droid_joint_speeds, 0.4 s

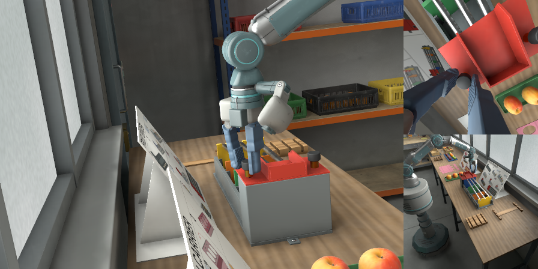R joints 54 52 68 0 59 -41, 436 -564 1010, 0 0 -100, 23 97 0, 26. Torso joints 272. Base. Camera 1349 -153 1343, -84 -48 -24, -47 87 -11

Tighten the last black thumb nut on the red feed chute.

[-0.01, 0.08, -0.17, -0.01, 0.09, 2.11, 1.00, 0.000, 0.000, 0.000, 0.000]
